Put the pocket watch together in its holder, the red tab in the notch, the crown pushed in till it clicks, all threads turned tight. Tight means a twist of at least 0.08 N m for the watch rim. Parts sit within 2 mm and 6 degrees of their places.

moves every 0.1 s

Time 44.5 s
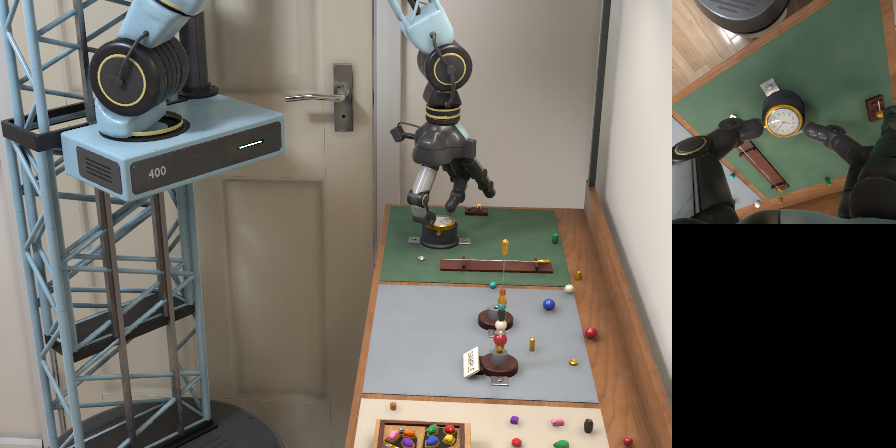C523 R541683675500600499551501586050t500463660i530624657m500535662r470624657e480516670

R499500500500445500500
R500500499501446500500e497504476
R499500499501447500500
R500500500500447500500
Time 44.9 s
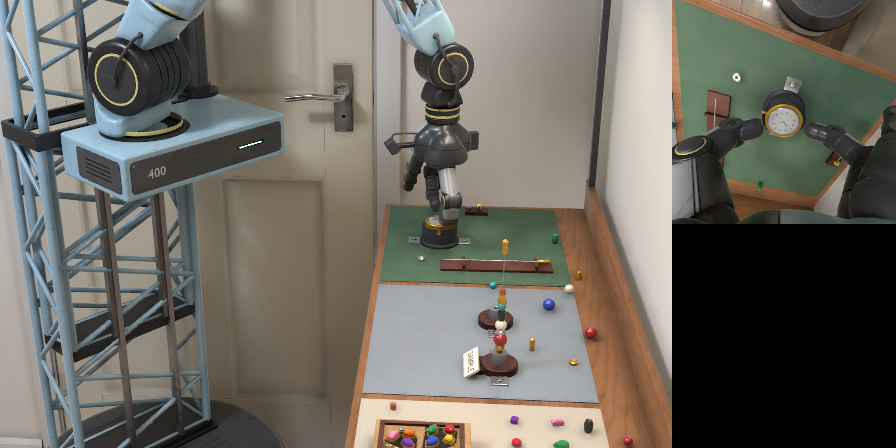C523 R541683675500600500474500596050t500463660i530624657m500535662r470624657e479518660

R500500500500447500500
R500500500500448500500
R499500500500449500500
R499500500500450500500
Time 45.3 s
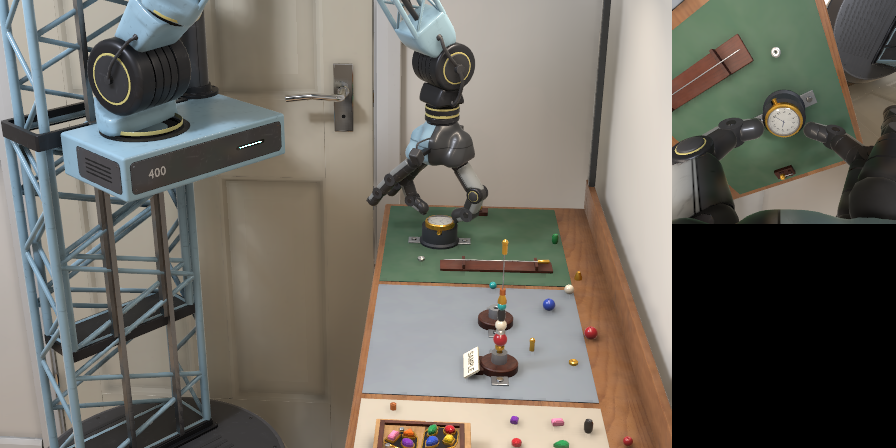C523 R541683675500600499414501550050t500463660i530624657m500535662r470624657e478521649

R500502500500455500500
R500505499500462500500
R500507500500476500500
R500507500
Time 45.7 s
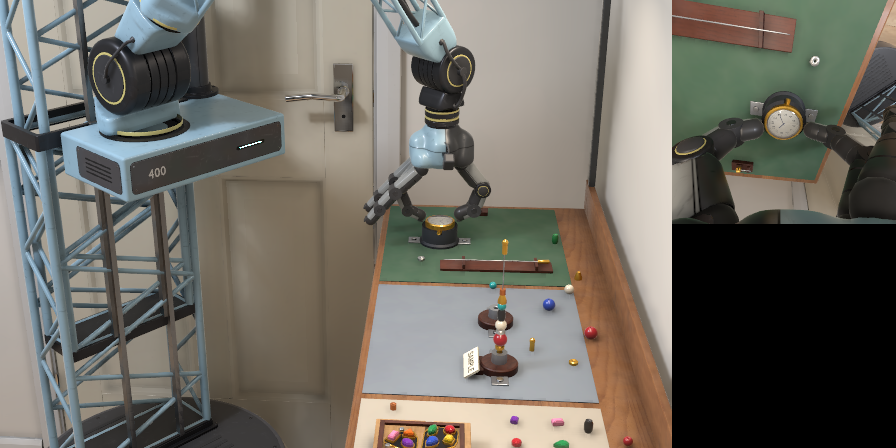C523 R541684675500600499400500498049t500463660i530624657m500535662r470624657e478526640

R500505500500499500500
hold
hold
hold
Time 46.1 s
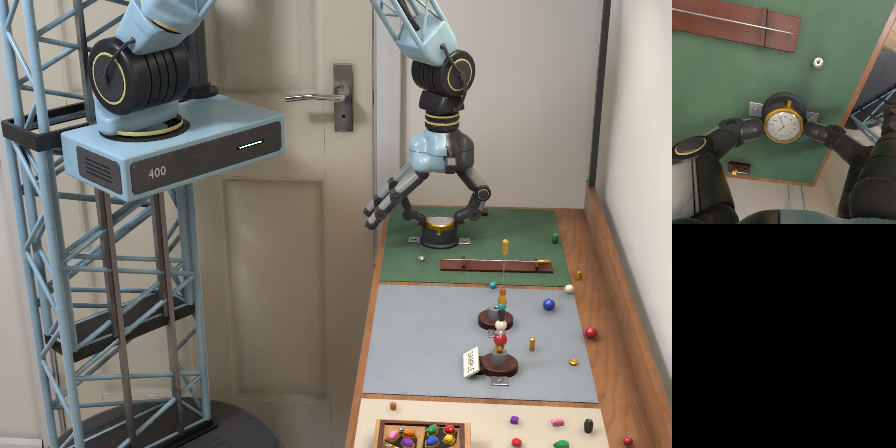C523 R541686675500600499400500497049t500463660i530624657m500535662r470624657e479527640

Rt500500499m500500499
Rt500504498m500496498
Rt500505499m500495499
Rt500504499
Rt500499500m500498499
Rt500501500i500497503m500494498r500497503
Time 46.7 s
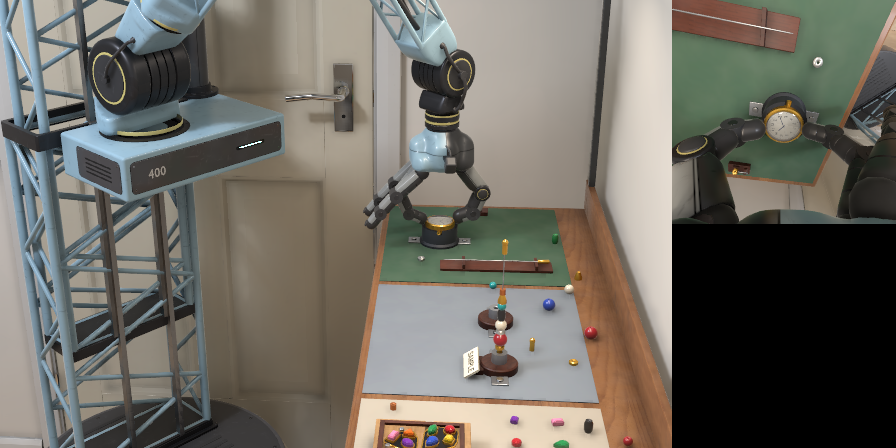C523 R541686675500600499400500497045t500464658i530624657m500533660r470624657e479527640

Ri500495504r500495505
R500500500500508500500t500502499i500494505
R500501501500521500500t500503498i500493505r500496503
R500501501500534500500i500495504r500497502
